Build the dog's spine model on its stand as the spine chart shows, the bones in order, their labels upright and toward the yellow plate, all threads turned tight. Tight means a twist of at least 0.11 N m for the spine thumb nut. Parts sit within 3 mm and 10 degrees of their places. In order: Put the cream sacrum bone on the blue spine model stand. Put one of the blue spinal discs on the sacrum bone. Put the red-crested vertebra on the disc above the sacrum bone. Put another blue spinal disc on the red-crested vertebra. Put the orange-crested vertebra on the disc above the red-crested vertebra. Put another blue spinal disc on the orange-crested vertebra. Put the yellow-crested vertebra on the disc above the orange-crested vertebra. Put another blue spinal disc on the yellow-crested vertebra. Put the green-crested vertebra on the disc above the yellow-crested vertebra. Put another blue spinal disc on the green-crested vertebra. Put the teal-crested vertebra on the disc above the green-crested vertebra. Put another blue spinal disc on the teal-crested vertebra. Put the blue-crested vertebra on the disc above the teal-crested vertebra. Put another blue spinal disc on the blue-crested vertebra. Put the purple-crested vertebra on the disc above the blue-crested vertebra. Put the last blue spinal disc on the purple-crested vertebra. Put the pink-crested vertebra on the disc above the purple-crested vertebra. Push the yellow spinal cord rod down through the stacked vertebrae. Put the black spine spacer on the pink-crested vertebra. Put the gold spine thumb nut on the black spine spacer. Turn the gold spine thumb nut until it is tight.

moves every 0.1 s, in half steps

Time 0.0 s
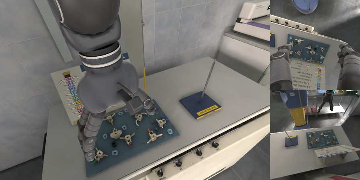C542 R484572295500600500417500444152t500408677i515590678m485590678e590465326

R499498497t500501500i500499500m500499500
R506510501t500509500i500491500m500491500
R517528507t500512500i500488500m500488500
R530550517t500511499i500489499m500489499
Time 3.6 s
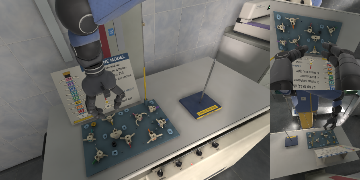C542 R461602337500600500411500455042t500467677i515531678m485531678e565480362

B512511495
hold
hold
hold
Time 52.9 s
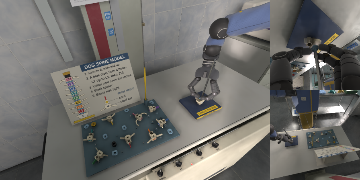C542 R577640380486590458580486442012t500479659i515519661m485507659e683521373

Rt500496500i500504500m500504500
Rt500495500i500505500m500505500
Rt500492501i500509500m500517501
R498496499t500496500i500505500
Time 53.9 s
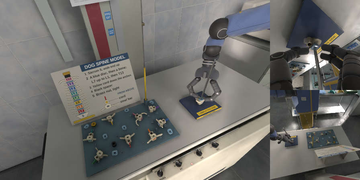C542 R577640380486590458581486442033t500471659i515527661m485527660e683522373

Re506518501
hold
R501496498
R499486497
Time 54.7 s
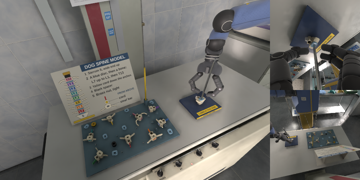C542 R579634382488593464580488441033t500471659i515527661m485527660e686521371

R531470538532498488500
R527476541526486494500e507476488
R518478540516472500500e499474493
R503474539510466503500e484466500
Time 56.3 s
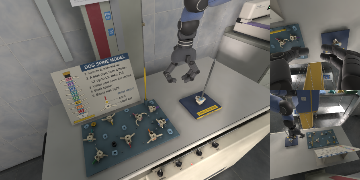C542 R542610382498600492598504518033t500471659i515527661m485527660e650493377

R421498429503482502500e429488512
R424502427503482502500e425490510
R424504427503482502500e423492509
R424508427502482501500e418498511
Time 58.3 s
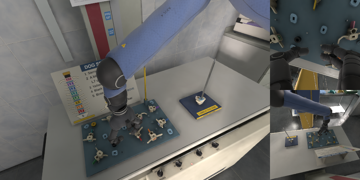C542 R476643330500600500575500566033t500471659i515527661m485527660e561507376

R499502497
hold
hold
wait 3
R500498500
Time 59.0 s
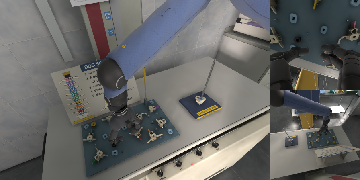C542 R476643330500600500575500566033t500471659i515527661m485527660e560506376

hold
hold
hold
R499484497
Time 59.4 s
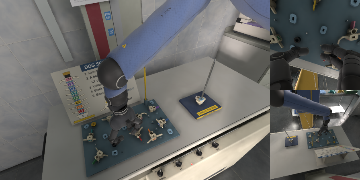C542 R476643330500600500575500566033t500471659i515527661m485527660e561506376

R499468497
R499466497
R499474497
R499486497
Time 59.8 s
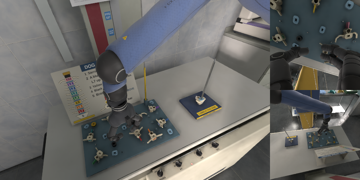C542 R476637330499600500575500566033t500471659i515527661m485527660e562502375

hold
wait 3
Rt500498502i500503502m500503502
Rt500486512i500516512m500516512
Rt500462520i500539519m500539519
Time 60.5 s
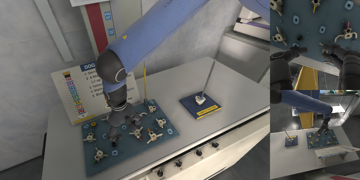C542 R476637330500600500575500566052t500462667i515537669m485537669e562502375

Rt500450516i500548515m500548516
Rt500455505i500541506m500541506
hold
Rt500488497i500514498m500513498
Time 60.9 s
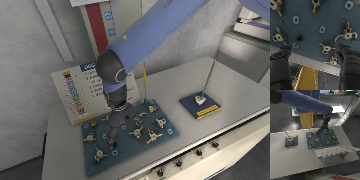C542 R476637330500600500575500566151t500411678i515585680m485584680e562502375

hold
hold
Rt500508500i500492500m500491500
Rt500512500i500488500m500488500
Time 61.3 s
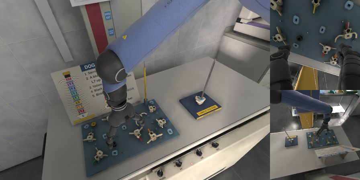C542 R476637330500600500575500566148t500414677i515585679m485584679e562502375

Rt500511499i500490499m500490499
Rt500509499i500491499m500491499
Rt500507500i500490500m500490500
Rt500506500i500489500m500489500
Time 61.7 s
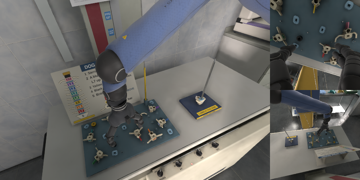C542 R476637330500600500575500566123t500426677i515572678m485571678e562502375

Rt500506500i500489500m500488500
Rt500507500i500489500m500489500
Rt500507500i500489500m500489500
Rt500508500i500489500m500488500
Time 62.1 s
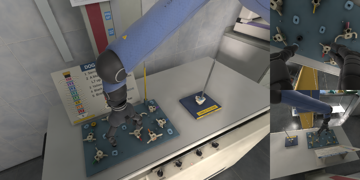C542 R476637330500600500575500566101t500434677i515558678m485557678e562502375

Rt500508500i500489500m500488500
Rt500509500i500488500m500488500
Rt500509500i500488500m500488500
Rt500509500i500488500m500488500
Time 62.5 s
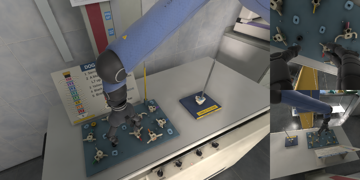C542 R476637330500600500575500566076t500445677i515544678m485542678e562502375

Rt500509500i500488500m500488500
Rt500511500i500488500m500489500
Rt500512500i500494500m500494500
Rt500512500i500494500m500496500
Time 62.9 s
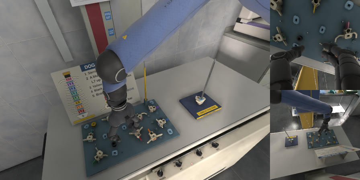C542 R476637330500600500575500566051t500458677i515533678m485531678e562502375

Rt500512500
Rt500503499i500496499m500496499
Rt500510497i500490497m500491497
Rt500502500i500499500m500499500
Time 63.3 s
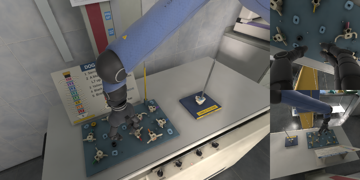C542 R476637330500600500575500566034t500468675i515525677m485525677e562502375

Rt500509499i500496499m500496499
Rt500500501i500505501m500505501
Rt500499501i500504501m500504501
hold
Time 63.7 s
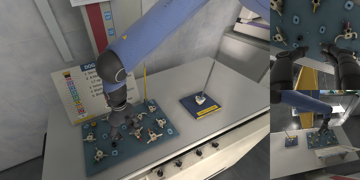C542 R476637330500600500575500566036t500470676i515529678m485528678e562502375

hold
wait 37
R499496497500508500500
R499492497500524500500
R501488498500542500500
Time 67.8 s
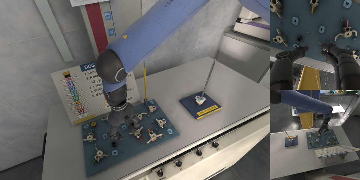C542 R476636330500600500580500559038t500469677i515529678m485529678e563503376

R503486499501558498500
R506486501501568498500e511510509
R506486501500574500500e513512510
R506486501500576500500e516514512
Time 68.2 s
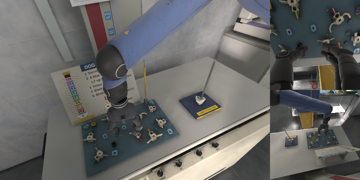C542 R477634331500600500599500516038t500469677i515529678m485529678e565505377

R505488503500576500500
R506492501501576498500
R508492502501578498500
R508494502500576500500e512506507
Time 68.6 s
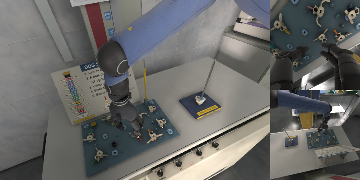C542 R479632332500600499592500460038t500469677i515529678m485529678e568508380

R507492504502578501500e509476496
R508494502503576499500e506480497
R509496500501576498500e510506506
R508498502500576500500e515524513
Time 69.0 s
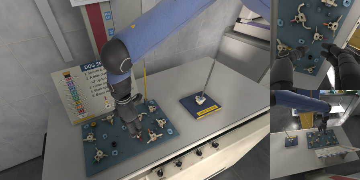C542 R480631333500600500556500417038t500469677i515529678m485529678e570506380

R509498505500578500500e515524513
R510498503500578500500e511494501
R508498502500576500500e507478495
R508498502500576500500e509496500
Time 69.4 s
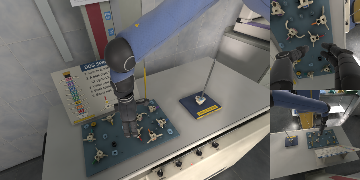C542 R482631334499600500509500400038t500469677i515529678m485529678e572505380

R508502502500576500500e513518510
R509504505500576500500e514526512
R510506503500578500500e514526512
R510506503500576500500e506500501
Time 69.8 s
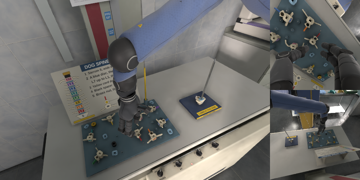C542 R484632335499600500454500411038t500469677i515529678m485529678e575509382

R508506502501576498500e502486497
R508508502501576498500e505502503
R509512500500574500500e510524510
R508514502500566500500e512524511
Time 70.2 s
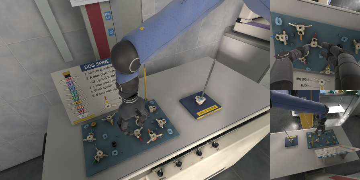C542 R486635336500600500410500456038t500469677i515529678m485529678e576509383

R506512501500552500500
R503510499500540500500
R501508498502526501500
R501506498502514501500
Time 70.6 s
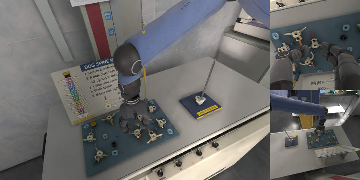C542 R487637337499600500401499486038t500469677i515529678m485529678e577513384

R500502496500506500500
R499498497
hold
hold
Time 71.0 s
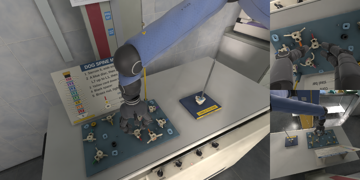C542 R487638337499600500401499488038t500469677i515529678m485529678e577513384

R500510500501502498500
R502522501
R500528500501502498500
R499526497
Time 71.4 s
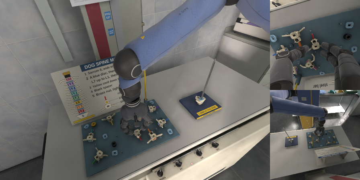C542 R488642338501600500401501490038t500469677i515529678m485529678e576516385

R499522497
R499518497
R499514497
R499510497
